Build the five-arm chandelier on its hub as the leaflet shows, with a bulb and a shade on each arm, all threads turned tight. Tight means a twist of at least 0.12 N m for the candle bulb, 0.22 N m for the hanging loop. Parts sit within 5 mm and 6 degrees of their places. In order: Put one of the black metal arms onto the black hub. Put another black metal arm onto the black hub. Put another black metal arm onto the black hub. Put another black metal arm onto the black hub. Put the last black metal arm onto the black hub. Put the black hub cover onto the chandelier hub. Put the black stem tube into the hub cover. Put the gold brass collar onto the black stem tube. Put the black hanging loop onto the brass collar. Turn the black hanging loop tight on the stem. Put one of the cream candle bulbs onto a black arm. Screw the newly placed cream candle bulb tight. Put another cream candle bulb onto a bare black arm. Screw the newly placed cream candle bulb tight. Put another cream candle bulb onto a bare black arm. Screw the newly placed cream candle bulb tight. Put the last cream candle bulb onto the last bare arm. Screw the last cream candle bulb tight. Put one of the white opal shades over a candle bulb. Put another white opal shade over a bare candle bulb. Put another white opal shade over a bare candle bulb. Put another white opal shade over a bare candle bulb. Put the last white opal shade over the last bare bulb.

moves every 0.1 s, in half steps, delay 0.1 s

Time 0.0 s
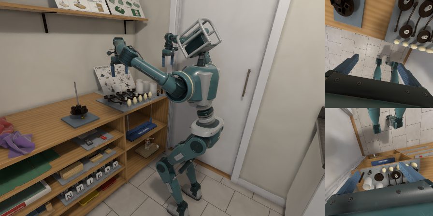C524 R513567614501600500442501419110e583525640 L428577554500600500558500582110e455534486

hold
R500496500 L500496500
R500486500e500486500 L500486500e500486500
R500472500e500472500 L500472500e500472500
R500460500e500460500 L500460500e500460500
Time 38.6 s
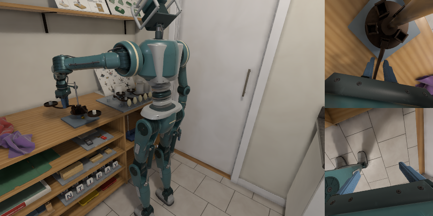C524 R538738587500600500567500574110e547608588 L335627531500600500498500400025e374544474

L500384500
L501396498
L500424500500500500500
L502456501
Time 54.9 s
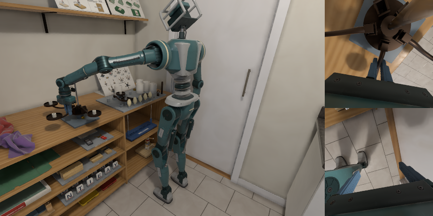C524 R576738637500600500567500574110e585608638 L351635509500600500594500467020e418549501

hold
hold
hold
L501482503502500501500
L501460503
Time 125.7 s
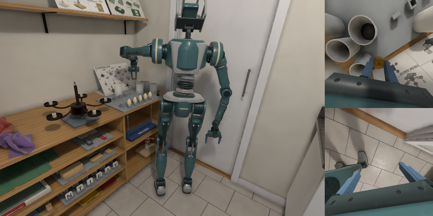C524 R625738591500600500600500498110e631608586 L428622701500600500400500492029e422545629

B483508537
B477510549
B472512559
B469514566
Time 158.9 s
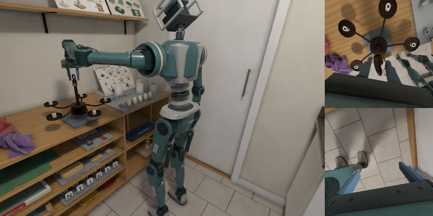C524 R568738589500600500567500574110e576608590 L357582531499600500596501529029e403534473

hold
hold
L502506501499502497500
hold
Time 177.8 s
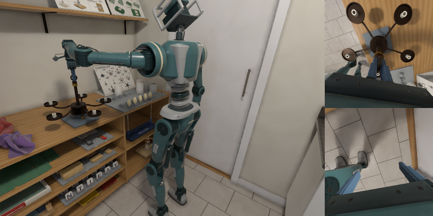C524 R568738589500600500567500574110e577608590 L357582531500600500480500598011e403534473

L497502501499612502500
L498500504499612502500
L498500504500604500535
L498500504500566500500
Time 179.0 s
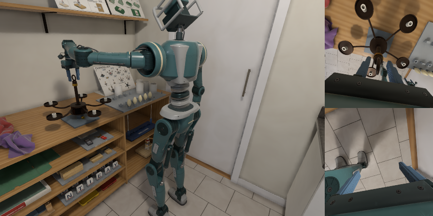C524 R568738589500600500567500574110e577608590 L357582531499600500541501591046e403535473

L500500500500400500500e501494498
L500500500500400500500
L500500500501400498500
L500502500501400498500
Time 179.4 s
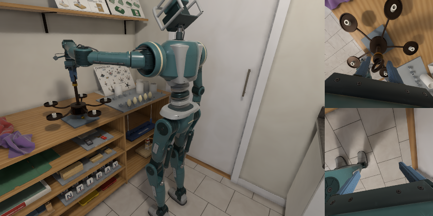C524 R568738589500600500567500574110e576608590 L357582531500600500470500595046e403534473

L500500500500400500500
L500498500500400500500
L500500500500400500500
L500500500500400500500
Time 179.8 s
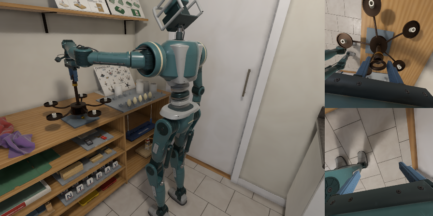C524 R568738589500600500567500574110e576608590 L357582531500600500414500550046e403535473

L500500500500400500500
L500500500500398500500
L500500500500408500500
L500500500500442500500
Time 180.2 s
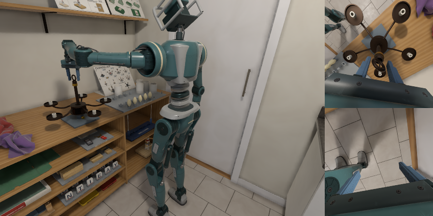C524 R568738589500600500567500574110e576608590 L357582531499600500402499481046e403535473

L500500500500478500500
hold
L500500500500500500460
L500500500500500500460
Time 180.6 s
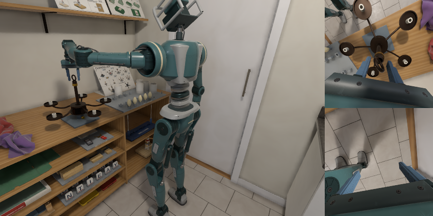C524 R568738589500600500567500574110e576608590 L357582531499600500404499472043e403535473

L500500500500500500460
L500500500500500500466
hold
hold
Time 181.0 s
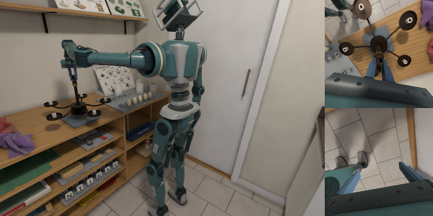C524 R568738589500600500567500574110e576608590 L357582531500600500404500471008e403535473

hold
hold
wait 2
L500500500500534500500e501492498
L500502500500568500500
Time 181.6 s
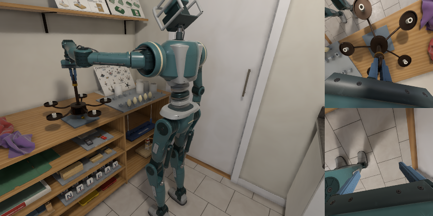C524 R568738589500600500567500574110e576608590 L357582531499600500402499480008e403535473

L500502500500580500500
L498502499500578500500
L498502499500566500500
L498502499500550500500
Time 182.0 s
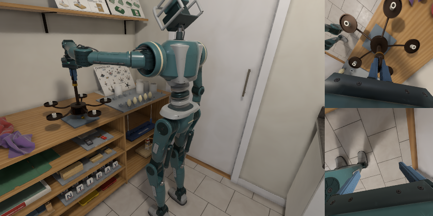C524 R568738589500600500567500574110e576608590 L357582531500600500406500534008e403534473

L496500500500532500500
L496500500500520500500
hold
L496500500500504500500
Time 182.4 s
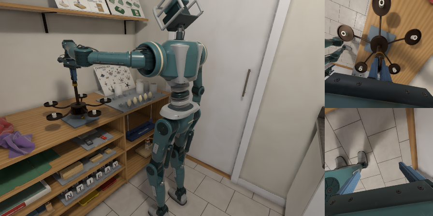C524 R568738589500600500567500574110e576608590 L358582531500600500413500549008e403534473

hold
hold
L496500500500522500500
L496500500502542501500
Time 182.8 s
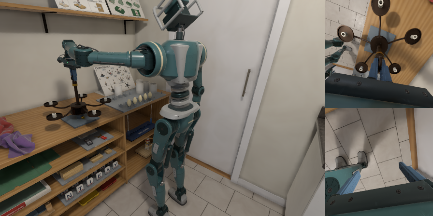C524 R568738589500600500567500574110e576608590 L358582531500600500416500555008e403534473

L496500500502540501500
L496500500500528500500
L495500502500516500500
hold
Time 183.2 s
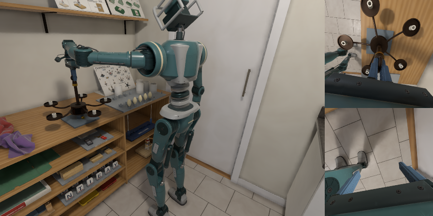C524 R568738589500600500567500574110e576608590 L358582531500600500429500571008e403535473

hold
L497502501500500500500
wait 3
L500500500
hold
hold
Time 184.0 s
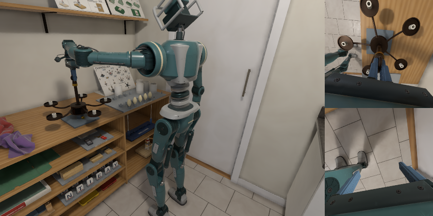C524 R568738589500600500567500574110e576608590 L358582531500600500430500571008e403535473

hold
L499500502500500500516
hold
hold
hold
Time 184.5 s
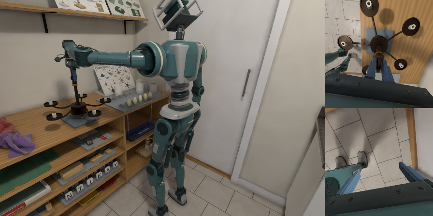C524 R568738589500600500567500574110e576608590 L358582531500600500429500571024e403535473

hold
hold
L498486499500504500500
L497468496
L499444497
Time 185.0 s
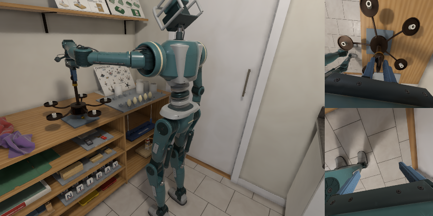C524 R568738589500600500567500574110e576608590 L357580531500600500431500572024e403533473

L502430501
L508438506499496502500
L518462513499492502523
L540492528500484500500
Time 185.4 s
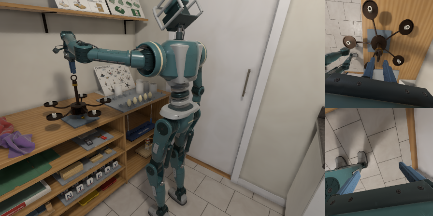C524 R568738589500600500567500574110e576608590 L358568531499600500429500571024e404529474

L564516547501478498500
L582536560500474500500
L590546566500474500500
L593552570501474498500
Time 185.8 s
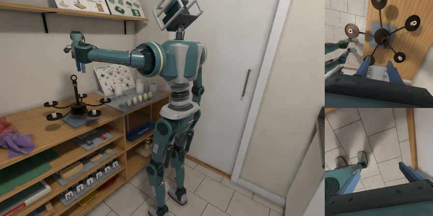C524 R568738589500600500567500574110e576608590 L372572542499600500419499558047e403532476

L591552569501474498500
L592552567500474500500
L594552568500472500500e501516549
L592552567501474498500e503516557
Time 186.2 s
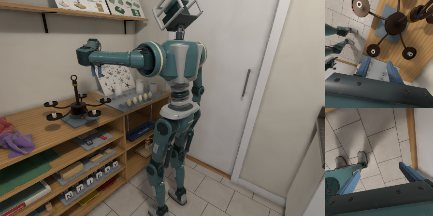C524 R568738589500600500567500574110e576608590 L392583557499600500409499542047e403536485

L591550569501474498500
L592554567500474500500
L594552568500474500500
L592552567500474500500
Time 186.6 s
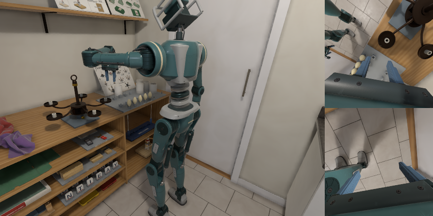C524 R568738589500600500567500574110e576608590 L411594571499600500403499524047e405541499

L591552569501472498500
L591554569501472498500
L590558566502472501500
L584568561502472501500
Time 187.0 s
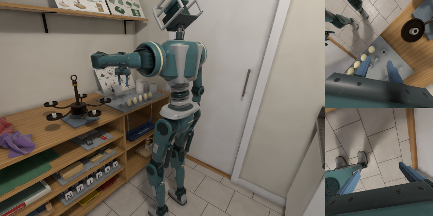C524 R568738589500600500567500574110e576608590 L431606586500600500400500504047e412548517

L574580554500472500500
L554588540500472500500
L535588528502476501500
L515568514502482501500
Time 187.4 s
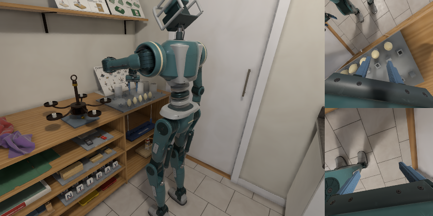C524 R568738589500600500567500574110e576608590 L445623596500600499401499483047e422558528

L505542504503490499500
L500520500
L500510500500498500500
hold
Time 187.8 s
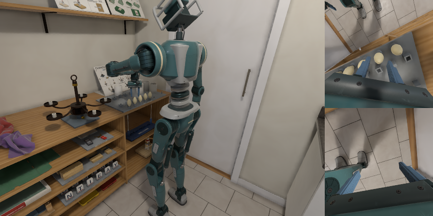C524 R568738589500600500567500574110e576608590 L446631597500600500403500477047e424561528

hold
L498500499
hold
hold
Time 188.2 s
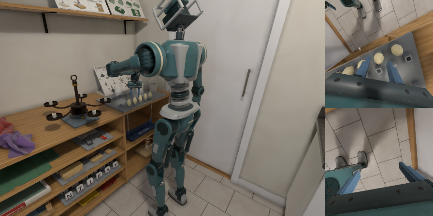C524 R568738589500600500567500574110e576608590 L446631598499600500403499477047e424561528

hold
L497508505
L495518511501498498500
L497540507
L500558504500498500500
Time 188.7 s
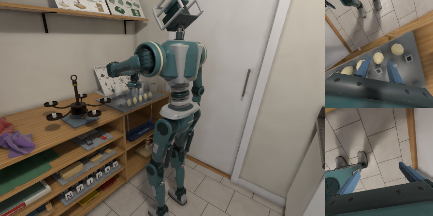C524 R568738589500600500567500574110e576608590 L445634599500600500403500476047e425563529

L500558500
L500540500
L500520500
hold
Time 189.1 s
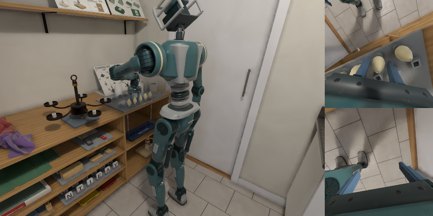C524 R568738589500600500567500574110e576608590 L445644599500600500403500475047e429567530

hold
L500500500500500500478
hold
hold
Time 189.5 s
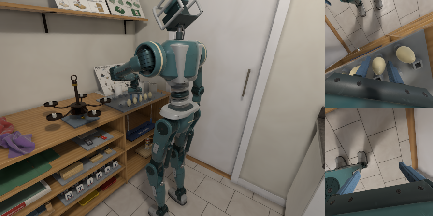C524 R568738589500600500567500574110e576608590 L445645599500600500403500475040e429567530

hold
hold
hold
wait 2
L500486500
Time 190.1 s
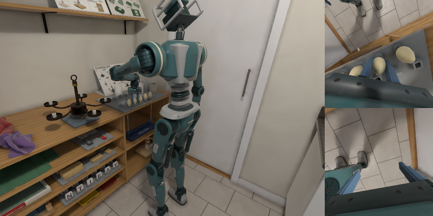C524 R568738589500600500567500574110e576608590 L445645599500600500403500475033e429567530

L500470500
L498442499500492500500
L497422496500480500500
L486418489500452500500
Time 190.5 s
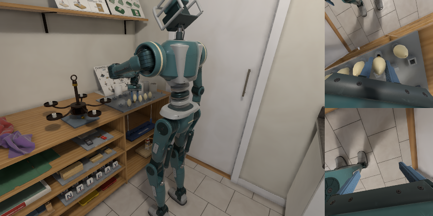C524 R568738589500600500567500574110e576608590 L445634599500600500405500469033e425562529

L470426474498424499500
L452438461498408499500
L442450450498404499500
L432462443498406499500
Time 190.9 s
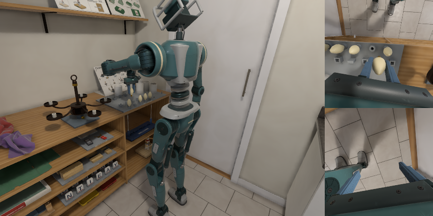C524 R568738589500600500567500574110e576608590 L436620591500600500441500419033e416557520

L427466440498406499500
L424468436498404499500
L423468434498404499500
L423470434498406499500
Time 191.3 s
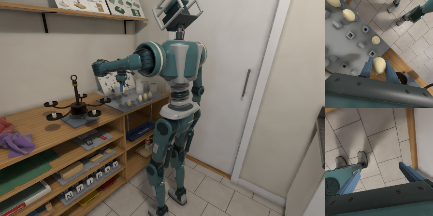C524 R568738589500600500567500574110e576608590 L420613578500600500506500400033e409555504

L424470436500406500500
L425470439499406502500
L427472440498406499500e487482440
L433482445498410499500
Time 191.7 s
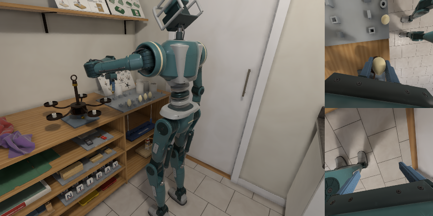C524 R568738589500600500567500574110e576608590 L405606564500600500569500427033e405552490

L447496454498418499500
L466518470498438499500
L485534486500462500500
L495536497499484502500
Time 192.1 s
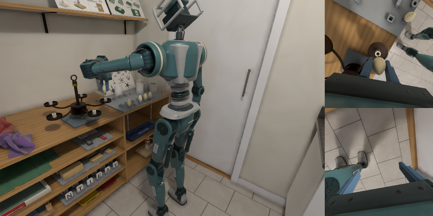C524 R568738589500600500567500574110e576608590 L397609557501600500594500465033e405553483

L500530500
L502518501500500500500
L500510500
hold
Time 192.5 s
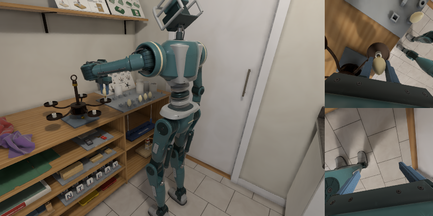C524 R568738589500600500567500574110e576608590 L397613557500600500595500467033e405555483

hold
hold
L499500502500494500500
L498502504500482500500
L498506504500480500500
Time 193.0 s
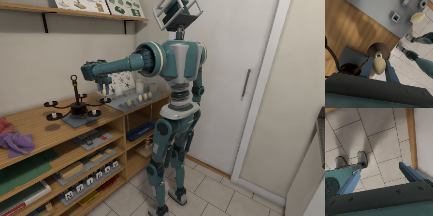C524 R568738589500600500567500574110e576608590 L396614558500600500596500473033e405555484

L499510502
L500512500
L500512500
L500510500
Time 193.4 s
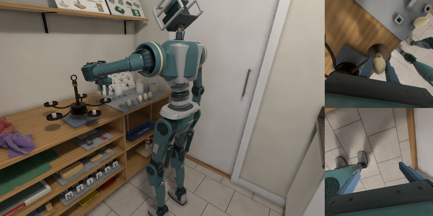C524 R568738589500600500567500574110e576608590 L396616558500600500597500477033e406556484

L499510502
L499512502
hold
L498500499500500500500
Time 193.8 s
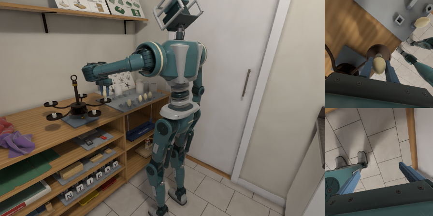C524 R568738589500600500567500574110e576608590 L396617558499600500597501477033e406557484

hold
L499500497
hold
hold
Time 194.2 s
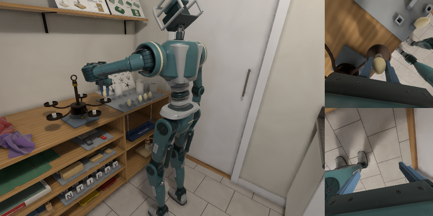C524 R568738589500600500567500574110e576608590 L396617558499600501597501477033e406557484

hold
L497500496498544499500
L497502496500590500500
L496502498500610500500
L496502498499612502500
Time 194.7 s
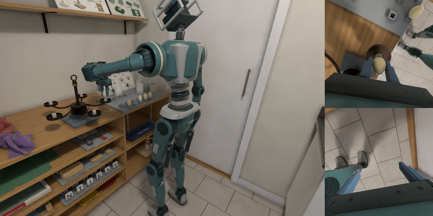C524 R568738589500600500567500574110e576608590 L397617558500600500580500440033e406556484

L496502498501614503500
L496502498502614501500
L496502498502614501500
L496502500502612501500
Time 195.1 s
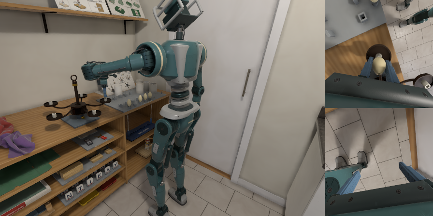C524 R568738589500600500567500574110e576608590 L397617558501600500511500401033e405554485

L496502500502612501500
L496502498502614501500e496486498
L498504499504614502500
L497504501504612500500
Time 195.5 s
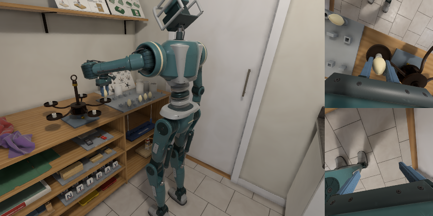C524 R568738589500600500567500574110e576608590 L396617558499600499435499424033e405552485

L497504501504612497500
L498504499502614496500
L498504499501614498500
L499504497501614498500
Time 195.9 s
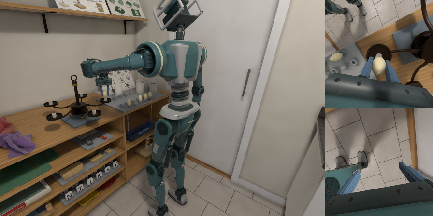C524 R568738589500600500567500574110e576608590 L396617558499600500400499495033e404551485

L498502499501614498500
L496502498501612498500
L496502498500612500500
L496504498502614501500
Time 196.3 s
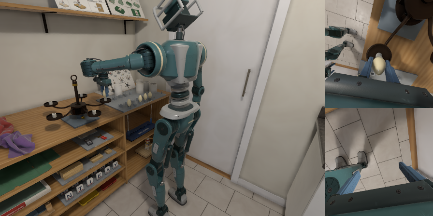C524 R568738589500600500567500574110e576608590 L396617558500600500428500570033e404550485

L496502498502614501500e498488499
L496502498500614500500
L496502498500614500500
L496504498502614501500
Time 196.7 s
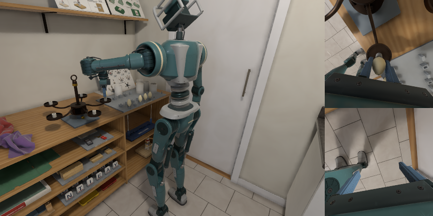C524 R568738589500600500567500574110e576608590 L397617558500600500503500600033e404549485

L496504498502612501500
L496504498502614501500
L496504500503612499500
L497504501504598497510
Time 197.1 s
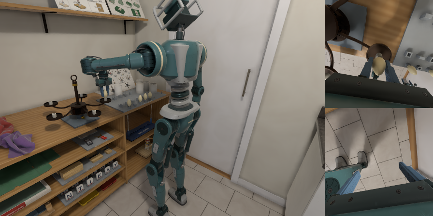C524 R568738589500600500567500574110e576608590 L397617558499600499575501566033e404548486

L498504499504522497500
L498504499503440499500
L499500502501396498500
L502498501501388498500e499500502
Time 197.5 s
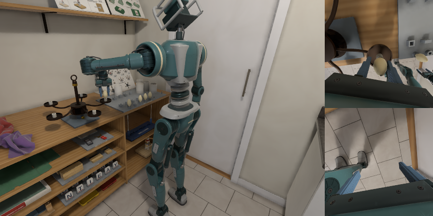C524 R568738589500600500567500574110e576608590 L396618558500600500573500568043e404549485

L502500501500388500500
L500500500500388500500
L500500500498388499500
L500500500498388499500
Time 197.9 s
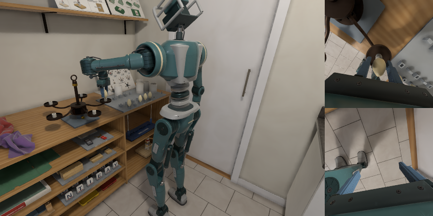C524 R568738589500600500567500574110e576608590 L396618558500600500500500600043e404549485

L502500501500388500500
L500500500500386500500
L500500500500388500500
L500500500500388500500
